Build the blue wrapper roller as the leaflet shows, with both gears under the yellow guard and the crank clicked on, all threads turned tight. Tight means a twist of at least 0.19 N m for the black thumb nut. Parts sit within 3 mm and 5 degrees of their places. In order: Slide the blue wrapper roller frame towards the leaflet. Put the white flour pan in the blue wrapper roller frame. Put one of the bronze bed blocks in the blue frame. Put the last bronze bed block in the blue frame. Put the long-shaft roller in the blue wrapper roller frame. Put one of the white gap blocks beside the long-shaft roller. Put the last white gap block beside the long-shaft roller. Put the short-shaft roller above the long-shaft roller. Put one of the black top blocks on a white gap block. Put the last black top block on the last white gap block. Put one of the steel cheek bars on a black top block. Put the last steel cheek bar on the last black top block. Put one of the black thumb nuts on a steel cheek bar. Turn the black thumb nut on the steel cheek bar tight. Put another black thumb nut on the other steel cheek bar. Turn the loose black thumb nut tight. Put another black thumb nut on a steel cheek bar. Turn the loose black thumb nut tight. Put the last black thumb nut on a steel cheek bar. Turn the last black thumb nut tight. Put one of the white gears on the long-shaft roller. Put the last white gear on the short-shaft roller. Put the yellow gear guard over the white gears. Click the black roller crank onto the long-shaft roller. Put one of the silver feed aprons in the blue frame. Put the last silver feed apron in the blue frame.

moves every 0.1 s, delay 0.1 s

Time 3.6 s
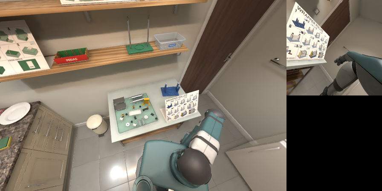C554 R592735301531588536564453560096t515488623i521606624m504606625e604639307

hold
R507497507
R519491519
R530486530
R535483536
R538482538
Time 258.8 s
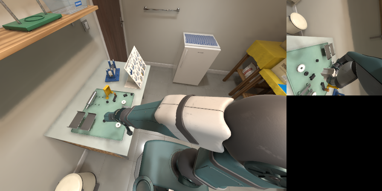C554 R452644310497584554400501494017t516529624i521561626m505562626e536536254

B508500501
B513500500
B518500500
R500500500 B522500500
B526500500
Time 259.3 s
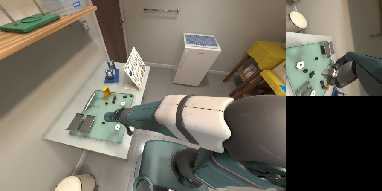C554 R453644310497584554400501494017t516529624i521561626m505562626e536536253

B531500500
B536500500
B539500500
B543500500
B547500501
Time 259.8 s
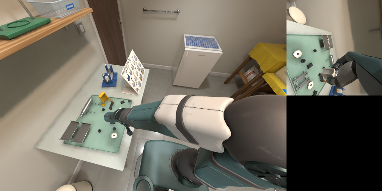C554 R452644310497584554400501494017t516529624i521561626m505562626e535536251

B551500501
B554500500
B557500500
B560500500
B564500501
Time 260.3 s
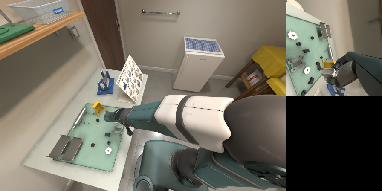C554 R452644310497584554400501494017t516529624i521561626m505562626e535536251

B566500501
B568500501
B570500500
B573500500
B574500500
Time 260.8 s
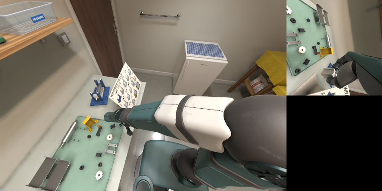C554 R452644310497584554400501494017t516529624i521561626m505562626e535536250

B576500501
B577500501
B578500501
B579500500
B579500500
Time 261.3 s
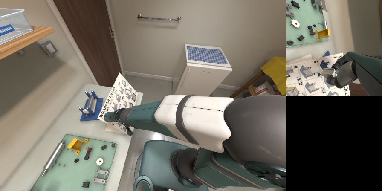C554 R452644310497584554400501494017t516529624i521561626m505562626e535536249

B579500501
B578500501
B578500501
B578500500
B577500500
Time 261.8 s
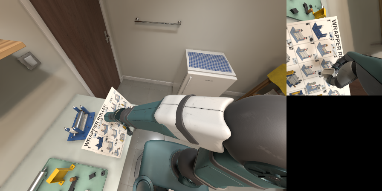C554 R452644310497584554400501494017t516529624i521561626m505562626e535536250

B576500500
B574500501
B572500501
B570500501
B569500501
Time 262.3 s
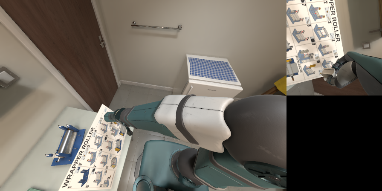C554 R452644310497584554400501494017t516529624i521561626m505562626e535536250

B566500500
B563500500
B560500500
B557500501
B554500500
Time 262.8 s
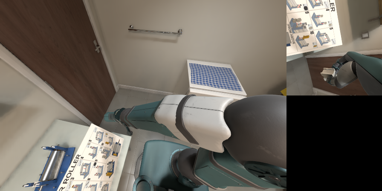C554 R452644310497584554400501494017t516529624i521561626m505562626e535536251

B551500500
B547500500
B543500501
B539500501
B535500500
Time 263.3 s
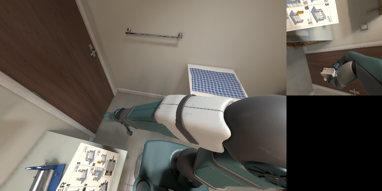C554 R452644310497584554400501494017t516529624i521561626m505562626e535536251

B531500500
B526500500
B522500500
B518500500
B513500500
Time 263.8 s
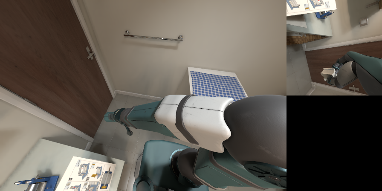C554 R452644310497584554400501494017t516529624i521561626m505562626e535536253

B509500500
hold
B503500503
Rm499497498 B505500508
B510500515
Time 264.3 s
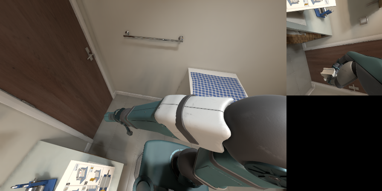C554 R452644310497584554400501494017t516529624i521561626m505562626e536536254

B514501523
R500500500 B519501531
B523501537
B528501542
B532502549
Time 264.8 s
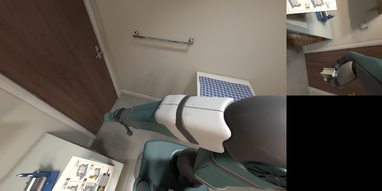C554 R452644310497584554400501494017t516529625i521561626m503562625e536536253

B536502555
B539502560
B542503564
R499500499 B545503571
R499500499 B548504574
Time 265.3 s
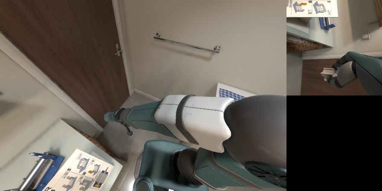C554 R452644310497584554400501493017t516529625i521561626m503562625e536536252

R499500500500500500500 B551504577
B552504580
R500500500 B554504583
B555505586
B556505587
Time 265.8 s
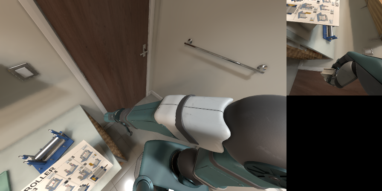C554 R452644310497584554400501493017t516529625i521561626m503562625e535536251

B556505586
B557505586
Rt500509498 B557505586
B555505585
B554505584
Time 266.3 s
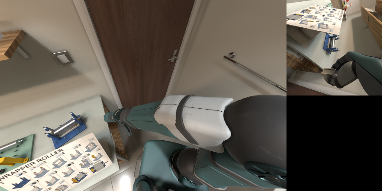C554 R452644310497584554400501493017t516529625i521561626m503562625e535536251

B553505581
B551504578
B549504574
B546504571
B544504567
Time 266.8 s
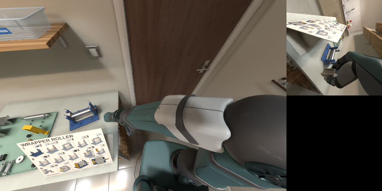C554 R452644310497584554400501493017t515529625i521561626m503562625e535536251

B540503561
B537503555
B533502549
R500499500 B530502542
Rm501498500 B525502535
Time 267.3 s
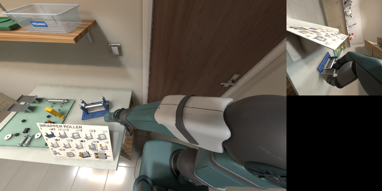C554 R452644310497584554400501493017t515529625i521561626m503562625e536536252

B521501530
B516501522
B512501516
R501500500 B508501511
B504501505
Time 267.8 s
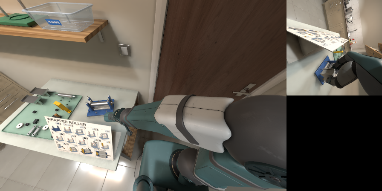C554 R452644310497584554400501493017t515529625i521561626m504562626e536536253

B510501503
B524501504
B540501501
B548500496
B547500495
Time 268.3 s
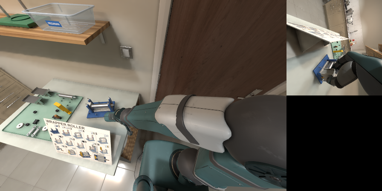C554 R453644310497584554400501494017t515529625i521561626m504562626e535536251

B538500495
B522500494
hold
hold
hold
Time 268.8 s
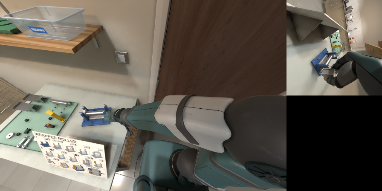C554 R452644310497584554400501494017t515529625i521561626m504562626e536536253

hold
hold
hold
hold
hold
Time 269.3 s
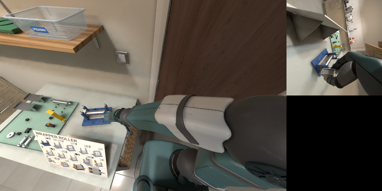C554 R452644310497584554400501494017t515529625i521561626m504562626e536536254

R498500502
R488504510500501500500
R476508521
R465511530500501500500
R460512534501502501500
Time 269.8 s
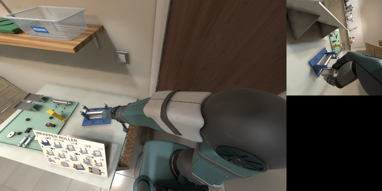C554 R446646316498584554400501495017t515529625i521561626m504562626e530537257

R459512536
R459512536501501501500
R460514534501501501500
R464517530
R477522519500501501500
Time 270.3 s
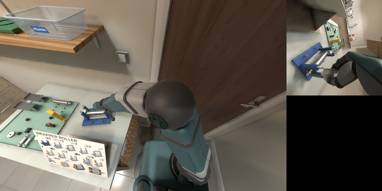C554 R425654334499584554400500497017t515529625i521561626m504562626e510547271

R490525508
R498517501501500501500
hold
hold
hold
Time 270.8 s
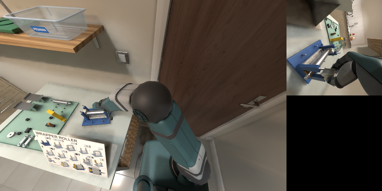C554 R420662338498584555400499498017t515529625i521561626m504562626e502554277

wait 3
R500503500
R500506500
R500507500t502510497
R500505500
R501503500
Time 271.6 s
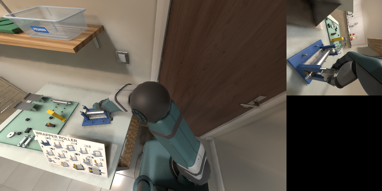C554 R420663337498584555400499498017t515529625i521561626m504562626e501554278

hold
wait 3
R500500500
hold
hold
R500503499501499500500
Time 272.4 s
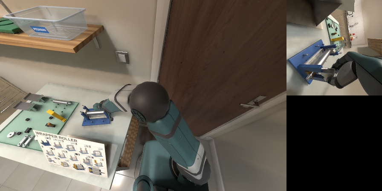C554 R420664337498584555400499498017t516530624i521561626m504562626e501555278

R501507499
R501512500501499499500
R500514500
R500515500
R501514500
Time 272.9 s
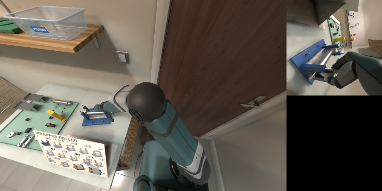C554 R420669337498583556400500496017t516530624i521561626m504562626e499557279

R501508500
hold
hold
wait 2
R500501499
R500503500
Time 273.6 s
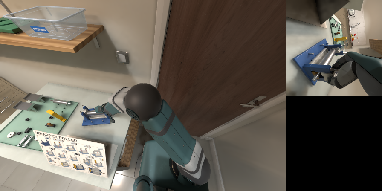C554 R420672337498583556400500496017t516530624i521561626m504562626e497559281

R500505500
R500505500
R500505500
R501505500
R501505500
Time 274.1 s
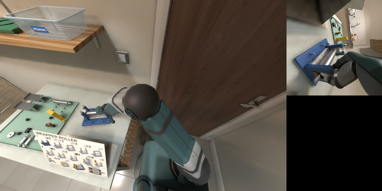C554 R420675337498583556400500496017t516530624i521561626m504563626e496560281

R500505499t501509498m500497498
R500505499
R500505500
R501504500
hold
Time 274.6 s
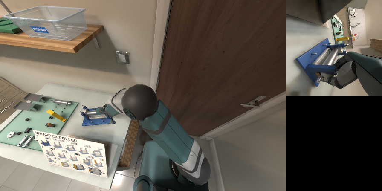C554 R420677337498583556400500496017t515529624i521561626m504562625e495562282

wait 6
Rt501505499i500496499m500498499
Rt499500500i500499500m500499500
Rt500498500i500502500m500502500
Rt500496500i500504500m500504500
Rt501494500i500510499m500507500
Rt500496500m500505500
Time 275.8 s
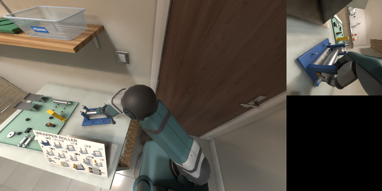C554 R420678337498583556400500496022t515527624i521563626m504565625e494562282

Rt500499500i500508499m500502500
Ri500501500
Ri500498500
hold
Ri500498500
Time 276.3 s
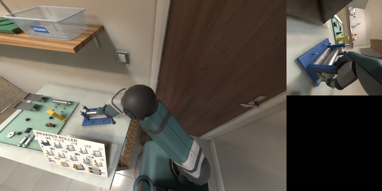C554 R420678337498583556400500496030t515525624i521570625m504569625e494562282

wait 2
R500484500t500490500i500510500m500511500
R500468500
R499454498t500491500
R497449495499500501500m500503500
R491451487497501502500
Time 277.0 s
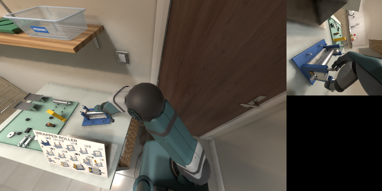C554 R420667337498583556400500496047t515516624i521578625m504579625e499556279

R484457478494501504500
R477468469492501505500
R472477462491502506500
R470481459490502506500
R470482458490502506500
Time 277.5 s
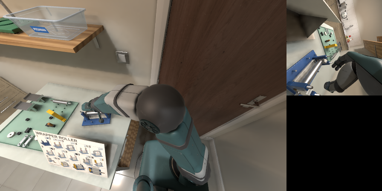C554 R411647324492588547400492498050t515514624i521579625m504579625e506548269

R470482458490502506500
R469482457489502506500
R469482457489502506500
R470482457489502505500
R470482457489502505500
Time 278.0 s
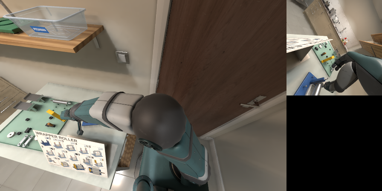C554 R395638302484594530402482504050t515514624i521579625m504579625e504548263

R469482457488502505500
R469483457488502504500
R471483459489502504500
R475485464490502504500
R480488471492502503500
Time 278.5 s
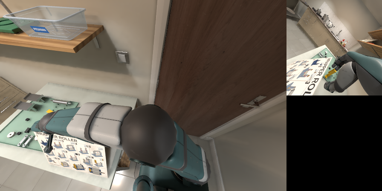C554 R380629281478597511403477512050t515514624i521579625m504579625e499550258

R489493483495501501500
hold
hold
hold
B500500501
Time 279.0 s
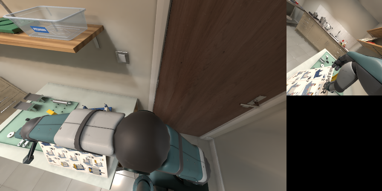C554 R374626273477597504404476516050t515514624i521579625m504579625e496551256

B500500510
R500500500 B500500525
R500500498 B500500536
B500500533
B499500518
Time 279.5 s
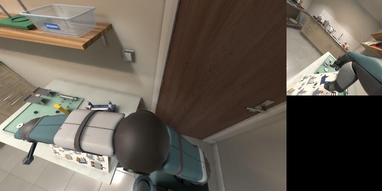C554 R374626272476597504404476516050t515514624i521579625m504579625e497551256

R501500503 B492500500
B477500485
B462501476
B453501471
B454501472
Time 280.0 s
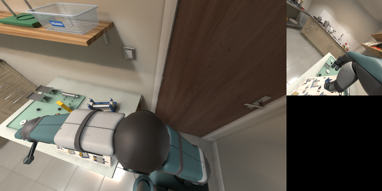C554 R374626272476597504404476516050t515514624i521579625m504579625e497551258

B464501478
B480500487
B493500495
B496500494
B492500486
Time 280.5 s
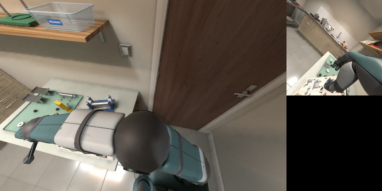C554 R374626273476597504404476516050t515514624i521579625m504579625e496551255

B487500478
R500499499 B482501471
B478501464
B474501459
B470501453
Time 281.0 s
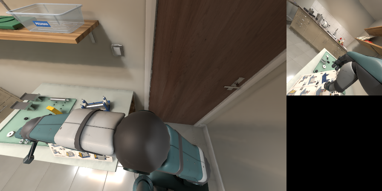C554 R374626273476597504404476516050t515514624i521579625m504579625e496551256

R500500500 B466502446
B463502440
B460502437
R500500500 B457503432
B454503427
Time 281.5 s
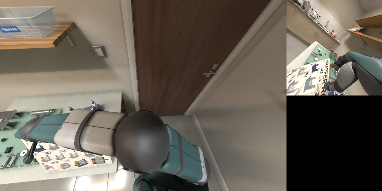C554 R374626273476597504404476516050t515514624i521579625m504579625e496551257

R501500501 B452504424
B450504421
B448504418
B447504417
R500500501 B446505413
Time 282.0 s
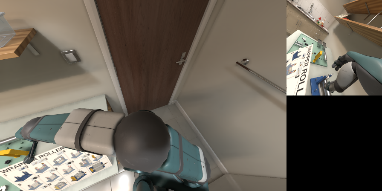C554 R374626273476597504404476516050t515514624i521579625m504579625e496551257

B445505412
B445505414
B445505414
B446505414
B447505416
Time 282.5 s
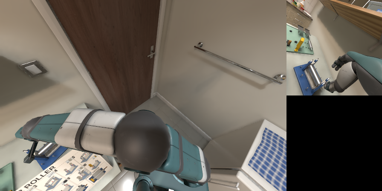C554 R374626273476597504404476516050t515514624i521579625m504579625e496551257

B447505417
B448505419
B451504423
B453504427
R500500501 B456504430
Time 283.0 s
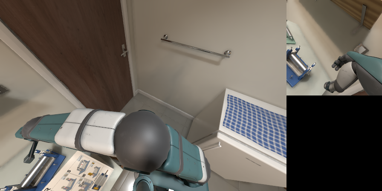C554 R374626273476597504404476516050t515514624i521579625m504579625e496551257

B458504434
R500500500 B461503441
R500500500 B464503447
B468502452
B472502458
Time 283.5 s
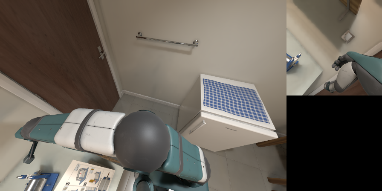C554 R374626273476597504404476516050t515514624i521579625m504579625e496551257

R500500500 B476502465
B480502471
B484501478
B488501485
R500500500 B493501490
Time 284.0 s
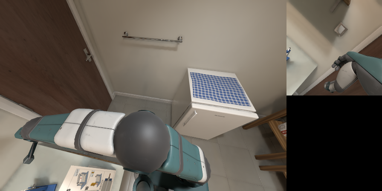C554 R374626273476597504404476516050t515514624i521579625m504579625e497551256

B497501495
B497501497
B492501497
B485501499
B478501503
